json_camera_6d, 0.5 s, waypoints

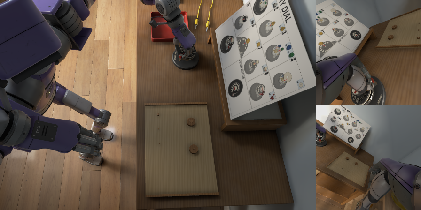R -199 85 537, -2 40 92, 100 5 0, 96, tips 15 -12 123, 21 106 124, 4 106 125, -13 107 122. L 100 -215 956, -3 40 92, -77 -59 23, 4, tips 15 -33 124, 16 -60 125, 6 -44 69, -10 -41 61. Base. Camera 1732, 2 -40 -92
{"right": {"position": [-0.199, 0.085, 0.537], "rotation": [0.048, -0.917, 0.397, 0.999, 0.053, 0.002], "gripper": 0.096, "thumb": [0.015, -0.012, 0.123], "index": [0.021, 0.106, 0.124], "middle": [0.004, 0.106, 0.125], "ring": [-0.013, 0.107, 0.122]}, "left": {"position": [0.100, -0.215, 0.956], "rotation": [-0.632, 0.702, -0.327, -0.774, -0.589, 0.233], "gripper": 0.004, "thumb": [0.015, -0.033, 0.124], "index": [0.016, -0.060, 0.125], "middle": [0.006, -0.044, 0.069], "ring": [-0.010, -0.041, 0.061]}, "base": [0.000, 0.000, 0.000]}

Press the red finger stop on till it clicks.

{"right": {"position": [-0.199, 0.085, 0.536], "rotation": [0.048, -0.917, 0.397, 0.999, 0.053, 0.002], "gripper": 0.096, "thumb": [0.015, -0.012, 0.123], "index": [0.021, 0.106, 0.124], "middle": [0.004, 0.106, 0.125], "ring": [-0.013, 0.107, 0.122]}, "left": {"position": [0.100, -0.215, 0.956], "rotation": [-0.632, 0.702, -0.327, -0.774, -0.589, 0.233], "gripper": 0.012, "thumb": [0.015, -0.028, 0.124], "index": [0.015, -0.065, 0.125], "middle": [0.006, -0.044, 0.071], "ring": [-0.010, -0.040, 0.065]}, "base": [0.000, 0.000, 0.000]}
